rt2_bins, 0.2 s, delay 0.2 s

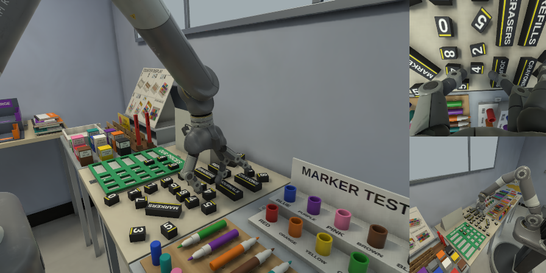R 584 26 904, 8 -1 -100, 98 -16 8, 47, tips 0 -36 176, 30 124 157, 0 34 178, -30 125 157. Base. Camera 152 -437 1253, 64 70 -32, 73 -68 -3

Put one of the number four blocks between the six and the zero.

0 128 128 119 128 128 128 194 128 129 128 128 128 128 128 127 128 128 128 128 128 128 128
